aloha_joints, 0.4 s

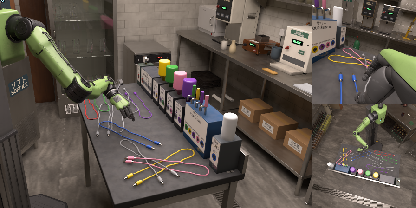R joints -21 50 105 -109 148, 260 -564 121, 14 -43 -89, -67 -70 24, 17, tips 16 25 124, 15 69 125, 6 43 75, -10 40 66. Torso joints 858. Base. Camera -980 -1158 845, 85 32 -42, 37 -93 4
[-0.371, 0.881, 1.832, -1.897, 2.575, 0.18, 0.016, 0.025, 0.124, 0.015, 0.069, 0.125, 0.006, 0.043, 0.075, -0.010, 0.040, 0.066, 0.858, 0.000, 0.000, 0.000]

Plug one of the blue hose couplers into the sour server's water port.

[-0.222, 0.866, 1.585, -1.908, 2.725, 0.17, 0.015, 0.025, 0.124, 0.015, 0.070, 0.125, 0.007, 0.043, 0.074, -0.009, 0.040, 0.066, 0.858, 0.000, 0.000, -0.001]
